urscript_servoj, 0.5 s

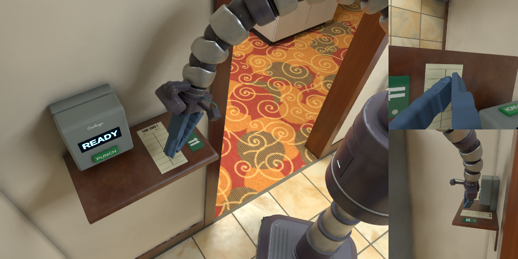R joints -29 14 21 19 -7 13 27, 654 207 1195, 23 42 -88, 42 78 48, 0. Torso joints 442. Camera 464 686 1899, 16 -62 -77, -97 -24 0
servoj([-0.5038, 0.2443, 0.3730, 0.3350, -0.1152, 0.2355, 0.4656])
rq_move(255)
set_torso([0.442])

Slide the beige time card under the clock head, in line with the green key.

servoj([-0.5307, 0.2652, 0.3996, 0.3350, -0.1036, 0.2151, 0.4167])
